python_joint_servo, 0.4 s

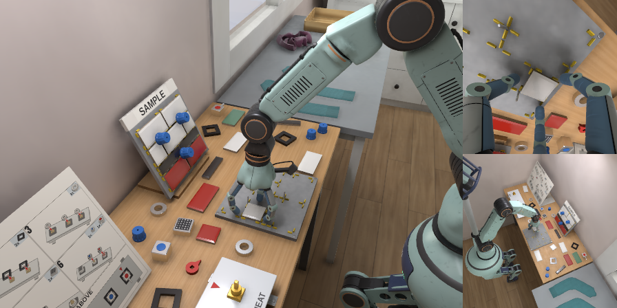R joints -8 21 110 5 37 -87, 427 83 34, -1 8 -100, -2 100 8, 74, tips 0 -45 146, 39 22 147, -39 23 147. Torso joints 172. Base. Camera 213 735 732, 31 -73 -61, -92 -39 -1
arm.servo_j([-0.141, 0.368, 1.928, 0.085, 0.654, -1.525])
arm.gripper.move(0.074)
arm.move_thumb(0.000, -0.045, 0.146)
arm.move_index(0.039, 0.022, 0.147)
arm.move_middle(-0.039, 0.023, 0.147)
torso.move(0.172)
base.move(0.000, 0.000, 0.000)

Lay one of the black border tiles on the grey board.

arm.servo_j([-0.137, 0.324, 1.908, 0.080, 0.719, -1.530])
arm.gripper.move(0.076)
arm.move_thumb(0.000, -0.046, 0.146)
arm.move_index(0.039, 0.022, 0.146)
